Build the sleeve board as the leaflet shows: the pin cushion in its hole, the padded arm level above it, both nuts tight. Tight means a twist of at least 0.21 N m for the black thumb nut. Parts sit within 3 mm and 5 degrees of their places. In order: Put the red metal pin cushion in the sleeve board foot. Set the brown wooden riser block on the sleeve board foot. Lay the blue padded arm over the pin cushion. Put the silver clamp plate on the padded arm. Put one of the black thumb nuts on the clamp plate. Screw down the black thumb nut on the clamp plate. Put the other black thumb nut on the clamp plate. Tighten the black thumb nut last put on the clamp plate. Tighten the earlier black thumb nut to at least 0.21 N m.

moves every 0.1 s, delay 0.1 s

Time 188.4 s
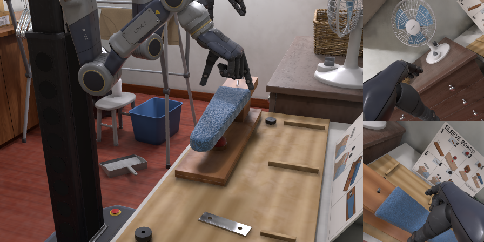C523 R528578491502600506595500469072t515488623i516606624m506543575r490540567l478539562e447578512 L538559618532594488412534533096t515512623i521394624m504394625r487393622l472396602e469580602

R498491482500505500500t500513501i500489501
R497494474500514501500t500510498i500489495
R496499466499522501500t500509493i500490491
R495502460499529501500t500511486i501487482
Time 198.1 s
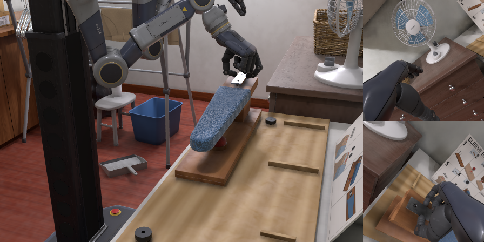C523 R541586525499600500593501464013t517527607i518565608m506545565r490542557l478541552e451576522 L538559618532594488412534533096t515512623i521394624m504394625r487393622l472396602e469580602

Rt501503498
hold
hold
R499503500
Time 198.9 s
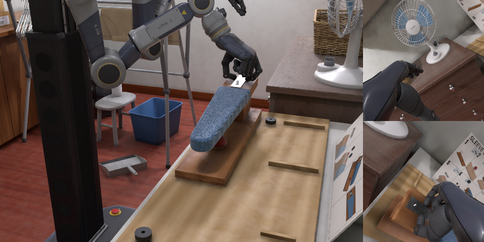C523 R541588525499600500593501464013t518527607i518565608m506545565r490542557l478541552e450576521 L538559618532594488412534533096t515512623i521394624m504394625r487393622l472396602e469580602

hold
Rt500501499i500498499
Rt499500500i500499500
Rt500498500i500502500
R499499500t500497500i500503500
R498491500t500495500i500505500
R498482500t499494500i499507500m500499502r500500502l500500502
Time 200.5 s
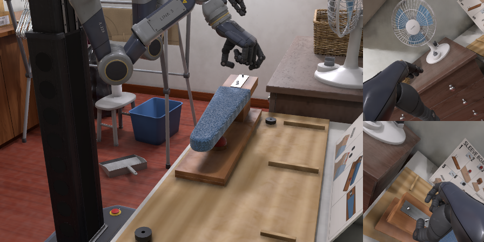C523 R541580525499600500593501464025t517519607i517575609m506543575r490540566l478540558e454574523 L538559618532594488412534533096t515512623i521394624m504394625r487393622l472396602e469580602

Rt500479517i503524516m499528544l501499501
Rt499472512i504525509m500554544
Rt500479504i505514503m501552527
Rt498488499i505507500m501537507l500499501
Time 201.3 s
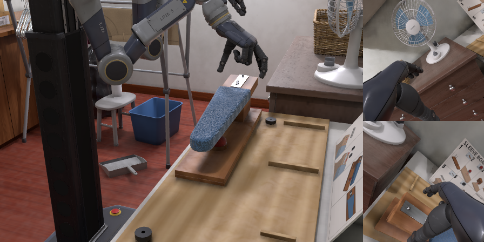C523 R541580525499600500593501464096t515488623i524605624m506606625r490540566l478539560e454574523 L538559618532594488412534533096t515512623i521394624m504394625r487393622l472396602e469580602

R511487496500498500500t500511501i500485501m500488500
R513489496500488500500t500514501i500486501m500488500
R512495497500477500500t500512500i500489500m500488500
R512499496500470499500t500512500i500489500m500488500
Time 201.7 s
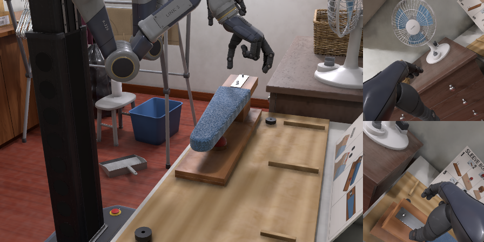C523 R545576524499600500597501476076t515501624i523591626m506594625r490540566l478539560e459572524 L538559618532594488412534533096t515512623i521394624m504394625r487393622l472396602e469580602

R514499495500467499500t500513500i500490500m500488500
R517500495500466500500t500512500i500489500m500488500
R519501495501466500500t500505500i500499500m500498500
R519503494501466499500t501519497i499491499m500491498r500500498l501501498
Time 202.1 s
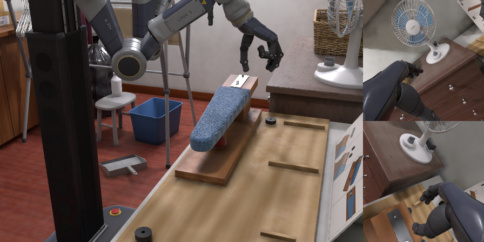C523 R553576523499600499597501525048t515516625i523578626m506579625r490540566l478539560e465570521 L538559618532594488412534533096t515512623i521394624m504394625r487393622l472396602e469580602

R518505494500466499500t500499500i500498500m500499500r500499500l501500500e526484491
R516508495500466499500t501514497i500489498m500490498r500500499l500500499e527482490
R515512496501467499500t499493501i501501500m500500501r500500501l500500501
R515520495500471500500
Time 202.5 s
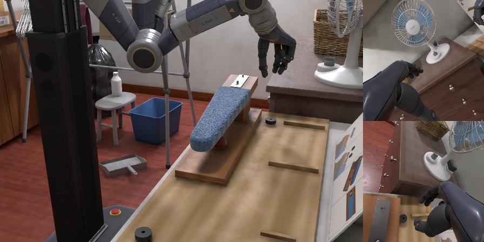C523 R561580521500600500572500569031t516526623i523571625m506573624r490540565l479539559e477564516 L538559618532594488412534533096t515512623i521394624m504394625r487393622l472396602e468580602

R515528495500478500500
R511536497500487499500
R506540498
R501534499
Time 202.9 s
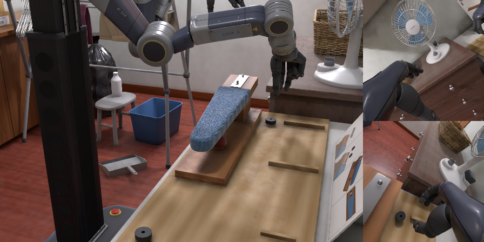C523 R567593519500600500550500587041t515518624i524575625m506575625r490540566l479539560e485558511 L538559618532594488412534533096t515512623i521394624m504394625r487393622l472396602e468580602

R499524499
R499512499
hold
hold
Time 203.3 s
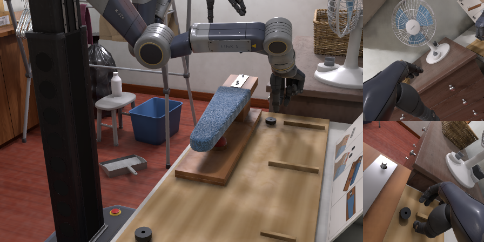C523 R568602519500600500550500586042t515518624i524575625m506575625r490540566l479539560e483559510 L538559618532594488412534533096t515512623i521394624m504394625r487393622l472396602e468580602

hold
R495505502
R490511503
R488517503
R489520502
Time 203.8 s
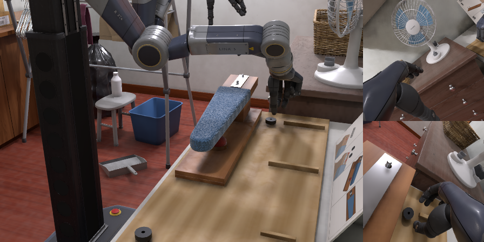C523 R565605520500600500551500586042t515518624i524575625m506575625r490540566l479539560e480562510 L538559618532594488412534533096t515512623i521394624m504394625r487393622l472396602e468580602

R492519502
R496514501
R498507500
hold
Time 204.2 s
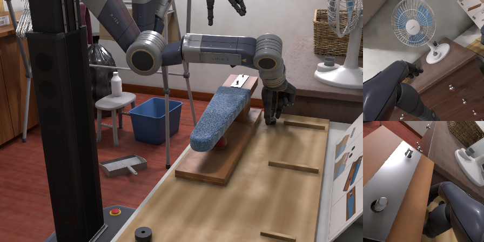C523 R563613520500600500551500586042t515518624i524575625m506575625r490540566l479539560e478564510 L538559618532594488412534533096t515512623i521394624m504394625r487393622l472396602e468580602

hold
hold
Rt500506500i500495500m500495500
hold
Ri500495500m500495500
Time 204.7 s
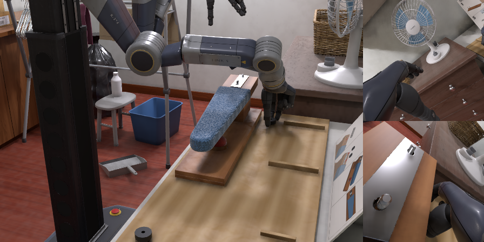C523 R563613520500600500551500586037t515521624i524572625m506573625r490540566l479539560e478564510 L538559618532594488412534533096t515512623i521394624m504394625r487393622l472396602e468580602

Rt500504500i500495500m500495500
Rt500504500i500495500m500495500
Rt500504500i500495500m500495500
Rt500504500i500495500m500495500
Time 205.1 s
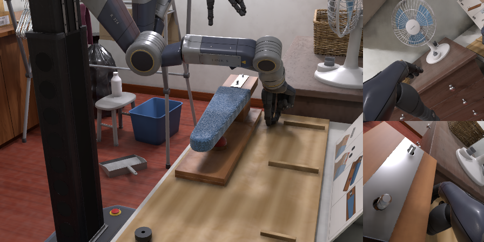C523 R563613520500600500551500586025t515526625i524566625m506566626r490540566l479539560e478564510 L538559618532594488412534533096t515512623i521394624m504394625r487393622l472396602e468580602

Rt500501500i500499500m500499500
Rt501507498i499497499m500497498r500500499l500500499
R499498500t501514496i499495498m500495497r500500497l500500497
R499489500t502519495i498492498m500492497l501500497
R499477500t501517495r500500497
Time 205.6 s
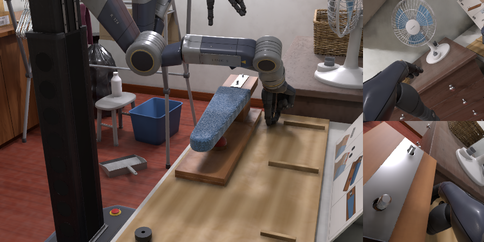C523 R563613520500600500551500586023t515527624i524565625m506565625r490540565l478539558e478564510 L538559618532594488412534533096t515512623i521394624m504394625r487393622l472396602e468580602

R499464500i499491497r500500497l501501498
R499454500i499490497m499491497l501501498
R499447500r500500497l500500498e512490504
R497447500501499501500r500500497l500500498e514487505
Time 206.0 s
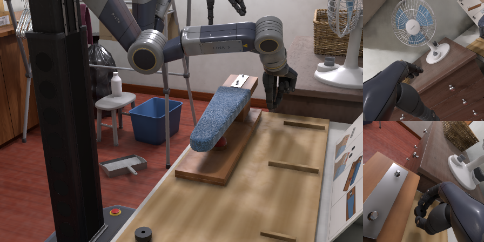C523 R563596520501600500551500586022t515528624i524565625m506565625r490540561l479540555e480561511 L538559618532594488412534533096t515512623i521394624m504394625r487393622l472396602e469580602

R493457503501493501500
R488470506500484501500m500492497r500501497l500501498
R487482506500476500500
R488489505500470500500
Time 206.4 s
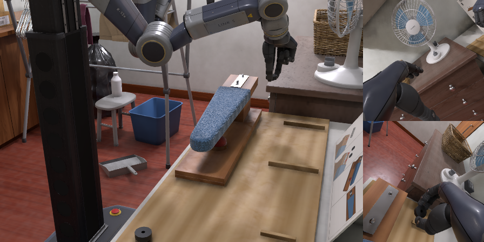C523 R560580522500600500540500592022t515528624i524565625m506564625r490540558l479540553e485558512 L538559618532594488412534533096t515512623i521394624m504394625r487393622l472396602e468580602

R488494505500468501500r500501499l500501499
R488495506500469501500
R488496506500473500500
R489497506501476500500r499501499
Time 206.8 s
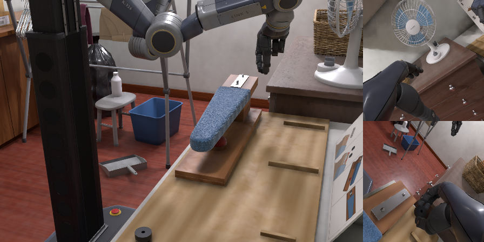C523 R555577525500600500490500600022t515528624i524565625m506564625r490542557l478541551e491550509 L538559618532594488412534533096t515512623i521394624m504394625r487393622l472396602e468580602

R489497506500478500500e507491486
R489497506500477500500e507489472
R489499504500476501500e508485468
R489499504501475501500e510479472
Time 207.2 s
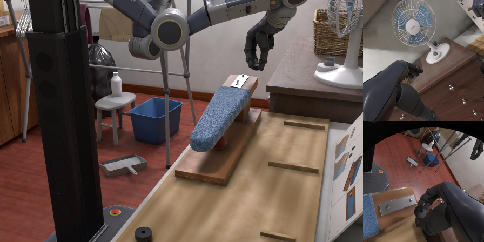C523 R551576527500600499460501592022t515528624i524565625m506564625r489542556l478542551e493547503 L538559618532594488412534533096t515512623i521394624m504394625r487393622l472396602e468580602

R488499505501471500500e512473477
R489499506501470500500e514468484
R490500505500471501500e514466492
R491502504500478501500e510473496
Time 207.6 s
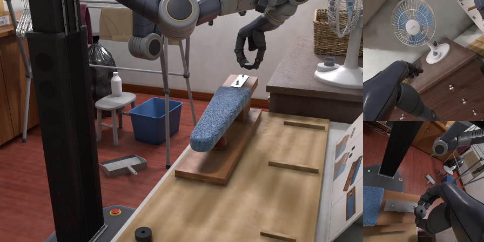C523 R547576530500600500426500567022t515528624i524565625m506564625r489542556l478542551e498536493 L538559618532594488412534533096t515512623i521394624m504394625r487393622l472396602e468580602

R490506504501488500500e503490496
R491508504e498502496
R494505502
hold
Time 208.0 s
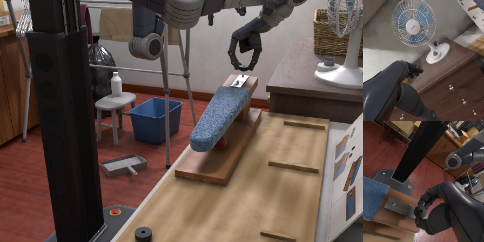C523 R543578532500600500413500550022t515528624i524565625m506564625r489542556l478542551e500531491 L538559618532594488412534533096t515512623i521394624m504394625r487393622l472396602e469580602

hold
R499502500
R499504500
R498505499
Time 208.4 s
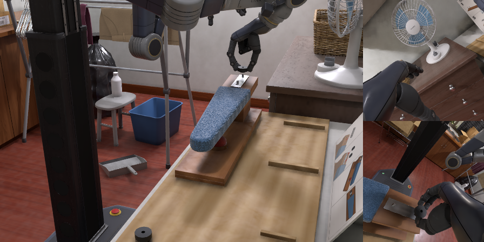C523 R543579532499600500413499550022t515528624i524565625m506564625r489542556l478542551e500531491 L538559618532594488412534533096t515512623i521394624m504394625r487393622l472396602e469580602

R498504499
R499504499
R499504500
R498502500
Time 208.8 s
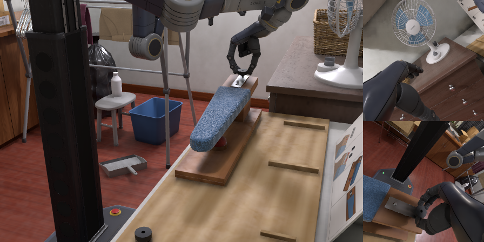C523 R543581532499600500414499550022t515528624i524565625m506564625r489542556l478542551e500532491 L538559618532594488412534533096t515512623i521394624m504394625r487393622l472396602e469580602

hold
hold
R498501500
R498502499500504500500
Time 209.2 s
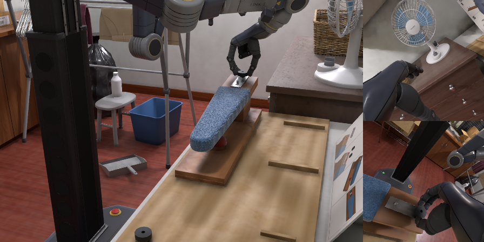C523 R543582532499600500414500550022t515528624i524565625m506564625r489542556l478542551e500532491 L538559618532594488412534533096t515512623i521394624m504394625r487393622l472396602e469580602

R498501499500522499500
R497501500500541499500
R498501500500550500500
R498501500500552500500e466532470
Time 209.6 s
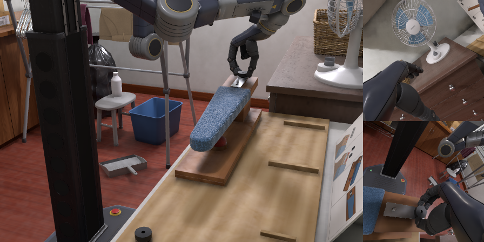C523 R543582531500600500440500580022t513527624i524563625m506564625r489542556l478542551e491542481 L538559618532594488412534533096t515512623i521394624m504394625r487393622l472396602e469580602

R499501500500552500500t503518495i499494498m500493497r500501500
R499500500501552500500
R499500500501552499500
R499500500500553499500
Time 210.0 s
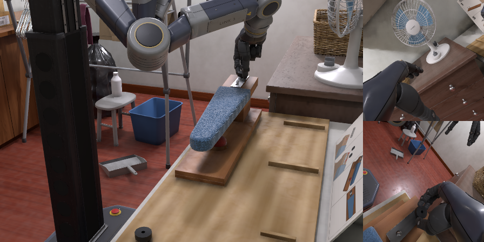C523 R543582531499600500513500599021t512527624i524563625m506565625r490543556l478542551e475556473 L538559618532594488412534533096t515512623i521394624m504394625r487393622l472396602e469580602

R499500500500552500500t505518495
R499500500500552500500
R499500500500552499500
R499500501500552499500
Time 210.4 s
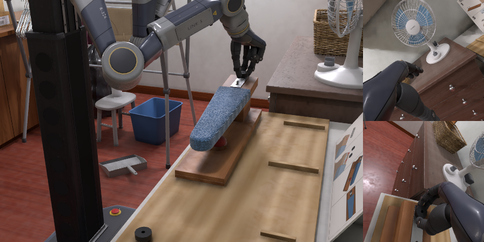C523 R543582531499600500579500561021t513528624i524564625m506565625r490543556l478542551e464566478 L538559618532594488412534533096t515512623i521394624m504394625r487393622l472396602e469580602

R499500501500552500500t505517495i498493498e501508520
R499500500499552500500
R499500500499551500500
R499499500499552500500
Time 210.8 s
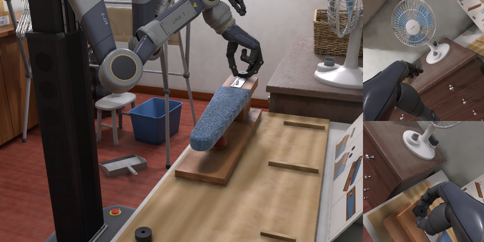C523 R543582531500600501600500498022t514528624i524564625m506565625r490543556l478542551e465568485 L538559618532594488412534533096t515512623i521394624m504394625r487393622l472396602e469580602

R499499500499552500500e530488528
R499499500499548500500
R498499500499531500500
hold
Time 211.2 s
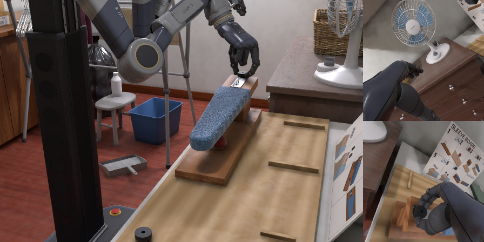C523 R543582531500600501572500430022t515528624i523564625m506565625r490543556l478542551e476564497 L538559618532594488412534533096t515512623i521394624m504394625r487393622l472396602e469580602

Rt504514497m500493498
Rt503511497i499494498m500494498
R499499500t502509498i499495499m500495499
Rt500503499i500498499m500498499
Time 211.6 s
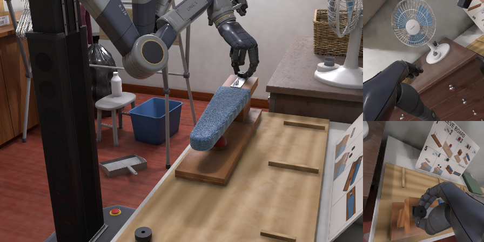C523 R542582531500600500565500424022t515528624i524565625m507565625r490543556l478542551e477564499 L538559618532594488412534533096t515512623i521394624m504394625r487393622l472396602e469580602

R499499500500496500500t500499500i500501500m500501500
R499499500500477500500t500498500i500502500m500502500
R499499500500456500500t500497500i500503500m500503500
R498500499500446500500e471511467
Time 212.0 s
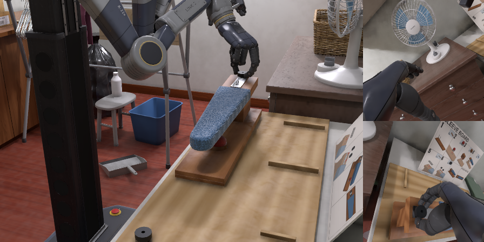C523 R543582532500600500575500434026t515526624i524566625m507567625r490543556l478542551e475565496 L538559618532594488412534533096t515512623i521394624m504394625r487393622l472396602e469580602

R498500499501444500500m500502500
R498499500501445500500i500501500r500500501l500500501
R499499500500445500500i500501500m500501500r500498503l501498503
R499500500500444500500i500501500r500499503l501498504e500489473
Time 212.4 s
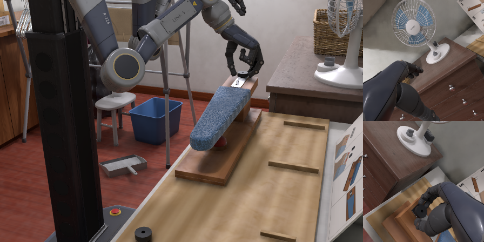C523 R542582532499600500600501510030t515524624i524569625m507569625r490543556l478542551e465568484 L538559618532594488412534533096t515512623i521394624m504394625r487393622l472396602e469580602

R500500499501444500500r501497504l500499502
R500500499501445500500i500501500r500499506l501498503
R499499499501445500500l501498503
R499499500501444501500l501499503
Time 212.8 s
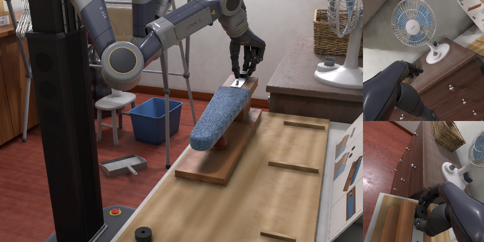C523 R542583531500600499560501580031t515524624i524570625m507570625r490540562l478539555e468561474 L538559618532594488412534533096t515512623i521394624m504394625r487393622l472396602e469580602

R499499500501444501500r500500502
R499498500501444501500l500501501
R500498500500445500500
R500499501500445500500l500500501
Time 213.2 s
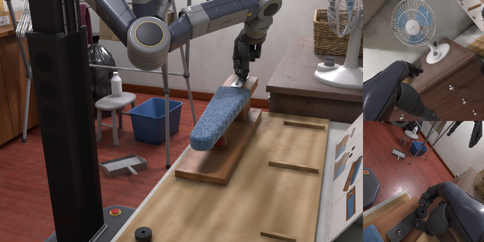C523 R542583531500600500480500598031t515524624i524570625m507570625r490540565l479538558e484548475 L538559618532594488412534533096t515512623i521394624m504394625r487393622l472396602e469580602

R499499501500448500500l500500501
R498498500500467500500
hold
R498500499500499500500
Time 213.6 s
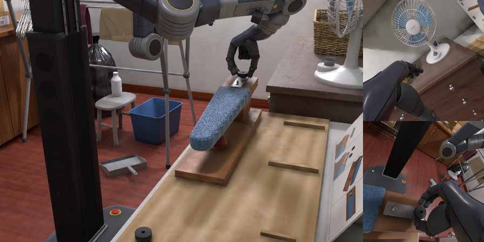C523 R543582532500600500422500563031t515524624i524570625m507570625r490540566l479539559e497536487 L538559619532594488412534533096t515512623i521394624m504394625r487393622l472396602e469580602

R499500499
hold
Rt500503500i500497500m500496500
R499499499t500504500i500496500m500495500
